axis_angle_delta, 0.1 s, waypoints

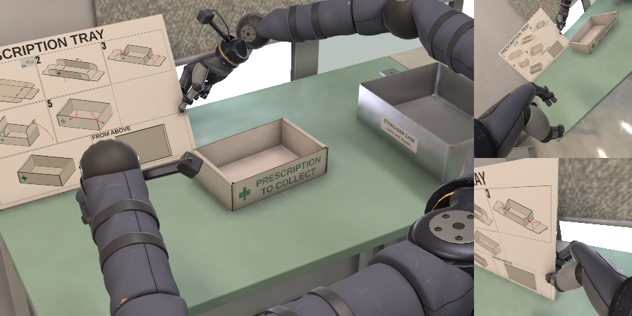R 771 -267 97, 16 68 -72, 84 -47 -26, 1, tips 15 36 124, 24 53 126, 6 50 124, -10 43 56, -22 42 51. L 532 236 178, -1 0 -100, -72 69 0, 49, tips 15 -15 124, 23 -79 125, 6 -79 125, -10 -41 66, -21 -39 60. Base. Camera -51 912 882, 42 -73 -54, -87 -50 -1

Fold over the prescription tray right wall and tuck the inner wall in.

right position: 0.0 0.0 0.0; rotation: 0.39 -0.09 0.91 0.1; gripper: 2.3; thumb: 0.0 -1.3 0.0; index: -0.1 1.6 -0.1; middle: 0.0 1.6 0.1; ring: 0.0 -0.2 0.4; little: 0.0 -0.2 0.4
left position: 0.0 0.0 0.0; rotation: 0.06 -0.24 -0.97 0.8; gripper: 4.9; thumb: 0.0 0.0 0.0; index: 0.0 0.0 0.0; middle: 0.0 0.0 0.0; ring: 0.0 0.0 0.0; little: 0.0 0.0 0.0
base: 0.0 0.0 0.0
